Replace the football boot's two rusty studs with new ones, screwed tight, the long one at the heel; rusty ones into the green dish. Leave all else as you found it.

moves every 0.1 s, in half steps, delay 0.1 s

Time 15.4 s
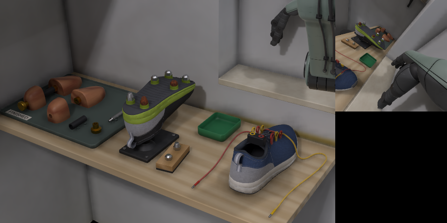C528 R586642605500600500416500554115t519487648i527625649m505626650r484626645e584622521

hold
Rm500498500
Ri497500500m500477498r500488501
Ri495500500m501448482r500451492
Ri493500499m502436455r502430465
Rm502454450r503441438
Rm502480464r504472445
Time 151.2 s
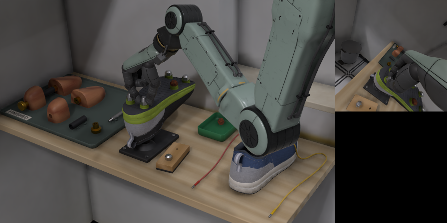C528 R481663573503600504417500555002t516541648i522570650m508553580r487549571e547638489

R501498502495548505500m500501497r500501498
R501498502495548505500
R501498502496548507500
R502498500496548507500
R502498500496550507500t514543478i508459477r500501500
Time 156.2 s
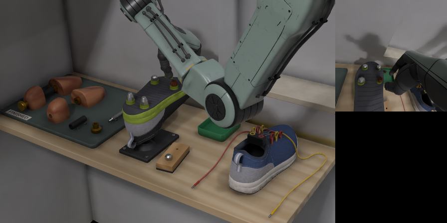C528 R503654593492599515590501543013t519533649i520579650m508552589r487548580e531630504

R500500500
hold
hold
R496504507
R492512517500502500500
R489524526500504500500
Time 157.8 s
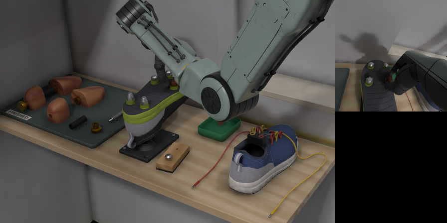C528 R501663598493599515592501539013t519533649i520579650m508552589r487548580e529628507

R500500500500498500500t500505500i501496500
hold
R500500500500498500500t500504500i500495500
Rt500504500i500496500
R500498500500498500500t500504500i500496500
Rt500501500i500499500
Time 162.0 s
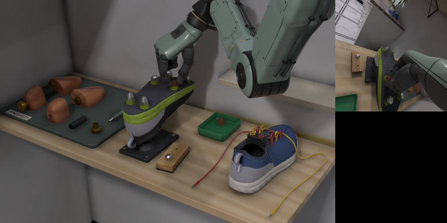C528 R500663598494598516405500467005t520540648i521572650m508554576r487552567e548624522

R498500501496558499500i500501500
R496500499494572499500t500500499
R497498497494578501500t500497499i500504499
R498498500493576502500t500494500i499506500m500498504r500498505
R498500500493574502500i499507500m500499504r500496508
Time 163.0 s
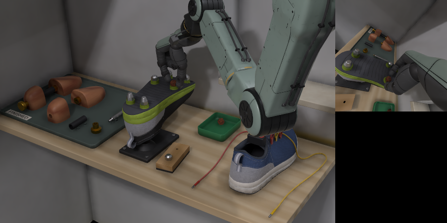C528 R500663599502600501443500582014t519533649i521579650m508552587r487549578e548635501

R502502499496568509500
R502500499498570510500
R502500499498570510500m500500501
R500500498500568510500
R500502498502568509500
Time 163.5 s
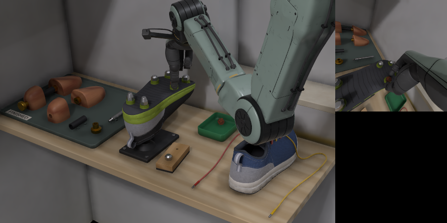C528 R501663599491600500505500600014t519533648i521579650m508553589r487548580e545636496

R500502498502568507500
R499500496502570507500
R499502496503574505500
R499502498501576502500
R497502497501578502500
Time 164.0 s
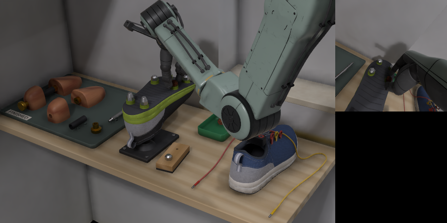C528 R501663598488599511567500574014t519533648i521579650m508553589r487548580e539634498

R496502499500574500500
R496502499498562500500
R498500500498544500500
R500500498498522500500
R500500498
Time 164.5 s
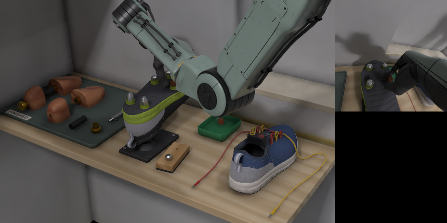C528 R500663599495598517596500528014t519533648i521579650m508553589r487548580e527626509

hold
hold
R500500500500498500500t500502500i500498500
Rt500504500i500495500
R500500500500498500500
Rt500504500i500495500
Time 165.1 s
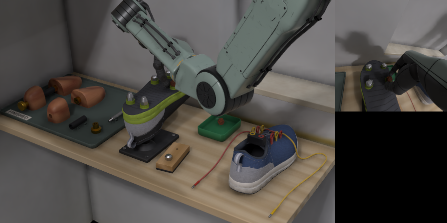C528 R500663598495598517596500528011t519535648i521577650m508553589r487548580e527626510

R500500500500498500500t500503500i501495500
R500500500500494500500t500503500i500499500
R500500500500480500500t500504500
R500500500500462500500t500505499i501492498m500500499r500500499
R502500500498442500500t501511496i503484495m500499496r500500496
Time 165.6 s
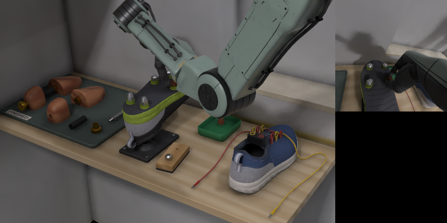C528 R500663598494599516594500535005t520539649i521574651m508553590r487548580e528627508

R504500501498428500500t502517494i504478492
R501500502499424498500t501517494m500500496r500500496
R501500502499424498500i503480493m500500496r500500497
R500500502497426495500t501518494m500500496r500500497
R500500502498430493500m500500496r500500497
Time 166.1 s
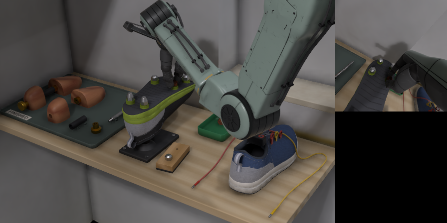C528 R501663599488599507554501584003t520540648i522571650m508553584r487549575e539634498

R500500502498432493500i503481493m500500496r500501497
R500500502500432492500
R498500501500432492500t502518494m500500497r500501497
R498500501500432490500
R498500501502430490500m500501497r500501498
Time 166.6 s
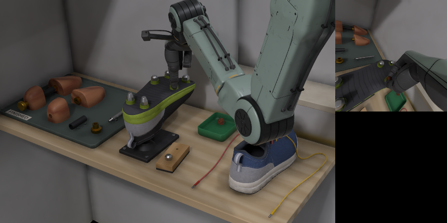C528 R500663599495600499491500600003t519540648i522571650m508552579r487550570e546636497

R498500500504430491500
R498500500506430491500r500502499
R500500500506432491500
R500500500506432493500
R500500500508430494500
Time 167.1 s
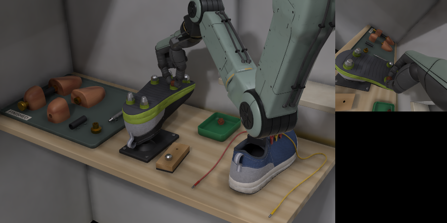C528 R500663599504600504432500573004t520540648i522571650m508553576r487552568e548635501

R500502498507428496500
R502502499507426498500
R502502500507424498500
R502502500504422499500
R504500501504426501500
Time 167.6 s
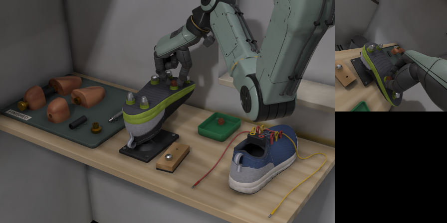C528 R500663598502599515401500513004t520539648i522571650m508553576r487552568e549631511

R503500503502438500500
R501500502500456500500
R501500502498478500500
hold
hold
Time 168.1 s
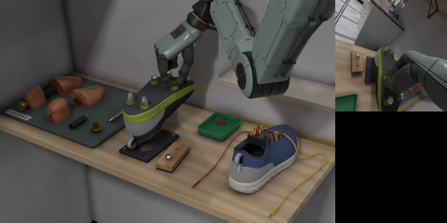C528 R500663598493598516406499465004t521540648i522571650m508553576r487552568e548624522

Rt501512496i501488496
R500502502500504500500t500503499i500497499
R500500502500520500500t500499500i500501500
R500500502499540498500
R498500501496560499500t500499500
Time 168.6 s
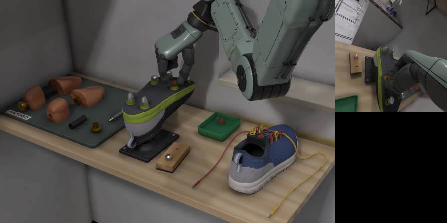C528 R500663599495599516403499474006t521538648i522573650m508553576r487552568e549625521

R496498501496572499500t500499500i500500499
R498498500494576501500t500496500i500503500
R500498502493576502500t501496500i500504500
R500498502493574502500i500504500
R500500502493572504500t500499500i499503500m500499503r500499502
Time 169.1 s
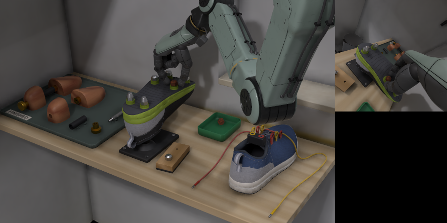C528 R500663599504599510409500541012t521534648i522576650m508553576r487552568e549632508

R500500502492570506500m500500507r500498506
R502500500492568506500t499501500m500498509r500499506
R502500500494568509500m500498506r500499507
R502502500494570509500t499500500m500498505r500499506
R502502500496570509500i499500500m500500503r500498505
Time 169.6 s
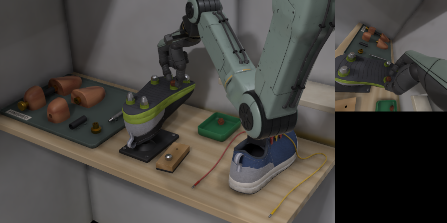C528 R501663599500600500454500589012t520534648i521579650m508551585r487550576e548635500

R500500498498570510500
R500500498500568510500m500501502
R502500499500568510500
R502502499500568510500m500501502
R500500498502570509500
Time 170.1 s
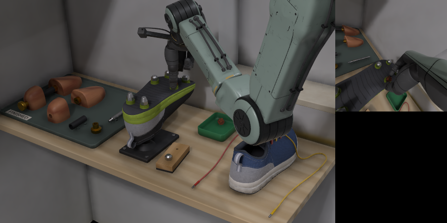C528 R501663599490599501518500598013t520534648i520579650m508551588r487548579e545636496

R499500498503570505500
R497502497503572505500
R497502497503576503500
R497502497502578500500
R497502497500574500500
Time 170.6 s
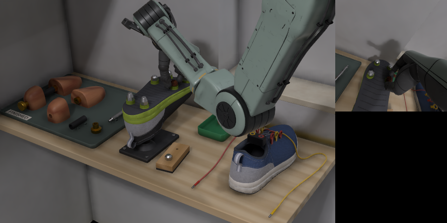C528 R501663598489599513577500564013t520534648i520579650m508552589r487548579e536633500

R497502497498562500500
R498500500498544500500
R500500500498522500500
hold
hold
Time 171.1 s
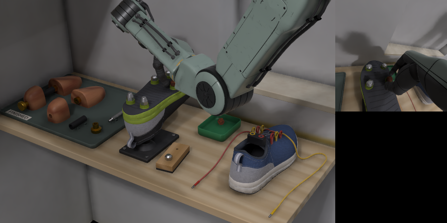C528 R501663598495598517596500527013t520534648i520579650m508552589r487548579e526625510

hold
R498500500500498500500t500502500i501497500
Rt500504500i501495500
R500500500500498500500i501495500
Rt499504500i500495500
R500500500500498500500t499503500i500495500
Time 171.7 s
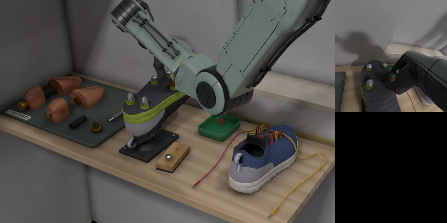C528 R500663598495599516596500528008t520537648i521575650m508552589r487548579e526626510

R500500500500494500500t500503500i500499500
R500500500500480500500t500499500i500497499
R502500500500462500500t501506498i502491497m500500499r500500499
R502500500500442500500t501513496i503484495m500500496r500500497
R501500502498428500500t502519494i504480493r500500496
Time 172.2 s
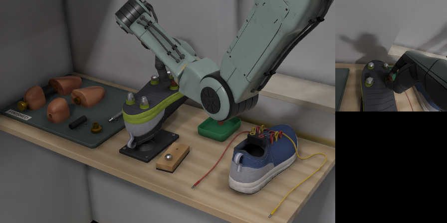C528 R501663598493599515590500543005t519538648i521573650m508552589r487548579e530628506

R501498502496424499500i503481493m500500496
R501498502497424497500m500500496r500500497
R500500502499426496500m500500496r500500497
R500500502499430494500m500500496r500500497
R500498502498432493500m500500496r500501497
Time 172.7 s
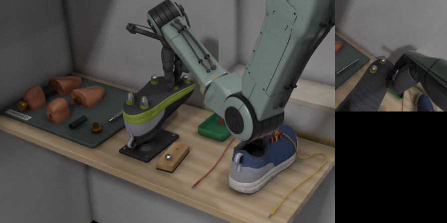C528 R501663599488599505541501591003t519540648i522571650m508552583r487548574e541635497

R498500501498432491500m500500496r500501497
R498500501500432492500
R498498500502432490500m500501497r500501497
R498500500502432490500
R498500500504430491500
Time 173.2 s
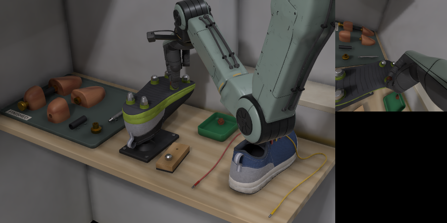C528 R500663599497600499478500597003t519540648i522571650m509553577r487549570e546636497

R498500500506430491500m500501499r500502499
R498500500506432491500
R500500498506432491500
R500500498508430494500
R500500498507428496500
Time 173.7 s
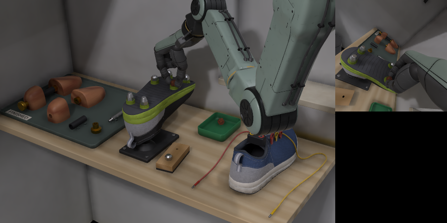C528 R500663599505600506423500564004t520539648i522571650m509554575r487552567e549634502

R502500499507426496500
R502500500507424498500
R502500500506422499500
R504500501504426501500
R503500503502438500500
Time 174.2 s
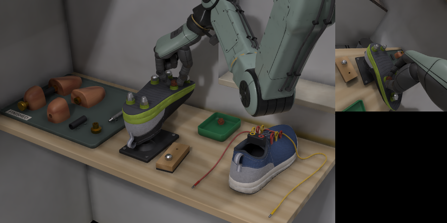C528 R500663598499599516400500498004t520539648i522571650m509554575r487552567e549629514

R501500502500456500500
R501500502498478500500
hold
R500500502
hold
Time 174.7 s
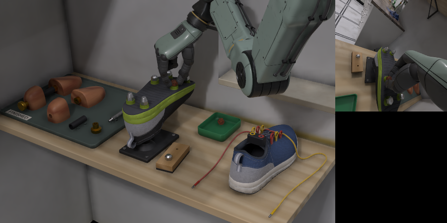C528 R500663598493598516407499464004t521539648i522571650m509554575r487552567e548624523

Rt500512496i501489496
Rt500503499i500497499
R500500502500506498500t500499500i500501500
R500500502500524498500
R498500500498544500500t499499500
R498498500496562499500t500499500i500501500
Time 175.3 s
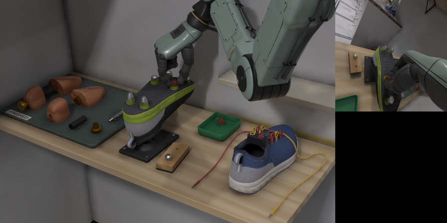C528 R500663599496599516403500476007t521538648i522573650m509554575r487552567e549625521

R498498500494574499500t500496500i500503500
R498498501494576501500t501496500i500504500
R498500501493576502500t501496500
R500500502493574502500t500499500i499502500m500499504r500499503
R502500500493572504500t499500500m500498508r500499506
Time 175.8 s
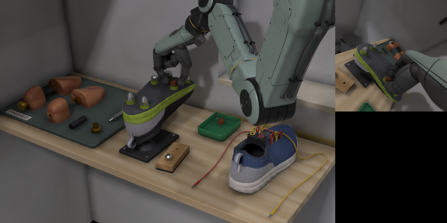C528 R500663599504599509410500544014t521533648i522577650m509554575r487552568e549632508

R500500500492570506500i499501500m499499510r500499506
R500500502492568506500m499500508r500499507
R502500500494568509500m500500506r500499505
R502500500496570509500m500500503r500498505
R502502500496570509500m500500502
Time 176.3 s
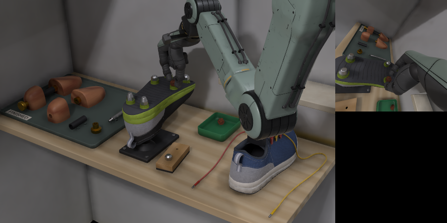C528 R501662599500600500457500590013t520533648i521578650m508552588r487550577e548635499

R502500499497568512500
R502500499500568510500m500500501
R500500498500568508500
R500502498500568508500
R500502498502570509500
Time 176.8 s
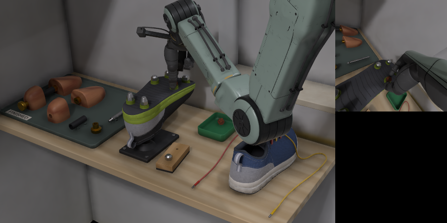C528 R501662599490599502520500598013t520533648i521578650m508552589r487548579e544636496

R499500498502572507500
R499502498503574505500
R497502497503576503500
R497502497502578500500
R497502497500572500500
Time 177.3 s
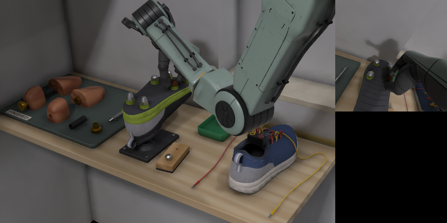C528 R501663598489598514579501561013t520533648i521578650m508552589r487548579e536632501

R496502499498558500500
R498500500498538500500
R500498500498518500500
hold
hold
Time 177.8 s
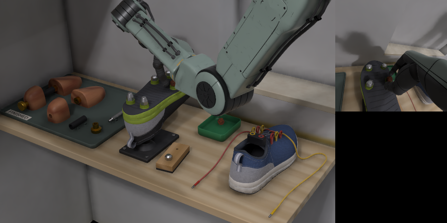C528 R500663598495598517596500527013t520533648i521578650m508552589r487548579e526626510

hold
Rt499503500i500497500
R498500500500498500500t499504500i500495500
Rt499504500i500495500
R500500500500498500500t500504500i501495500
Rt500504500i500499500
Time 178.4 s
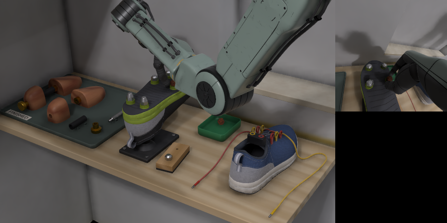C528 R500663598495598516596500528008t519537648i521575650m508552589r487548579e526625510

R500502500500494500500t500504500
R500502500500480500500t500502500i500495499
R502500500500462500500t501508498i502487497m500500498r500500498
R502500500498442500500t501514495i503481494m500500496r500500496
R502500500498428500500t502518494i504480493
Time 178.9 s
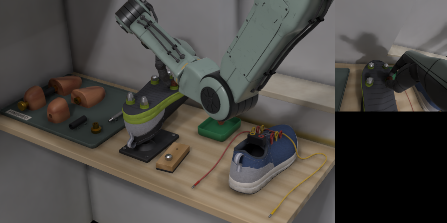C528 R500663599492599515590500543004t519539649i521573651m508552589r487548579e530628506

R502500500499424498500t502519494i504479493m500500496r500500496
R501500502499424498500m500500496r500500497
R500500502497426495500m500500496r500500497
R500500502498428493500m500500496r500501497
R500500502498432493500
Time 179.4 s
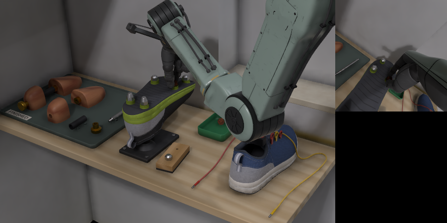C528 R501663599488599505542501591003t519540649i523571651m508553582r487548573e541635497

R498500501500434492500m500500496r500501497
R498500501500432492500
R498500501500430490500m500501497r500501497
R498500501502430490500
R498500500504432491500
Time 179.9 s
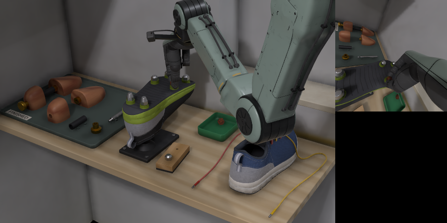C528 R500663599497600499478500597003t519540649i523571651m508553577r487550569e546636497

R498500500506432491500t503519494i502481493r499501499
R498502500506430491500
R500502498506430491500
R500502498508430494500
R500502498507430496500
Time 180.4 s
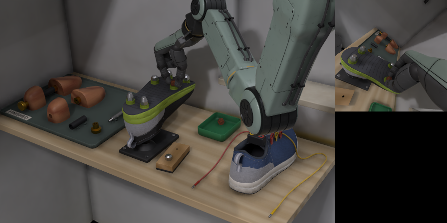C528 R500663598505600506423500563004t520539649i522571651m508554576r486551567e549634503

R502502499507428498500
R502502500507424498500
R502502500504422499500
R504502501502424500500
R503502503502438500500
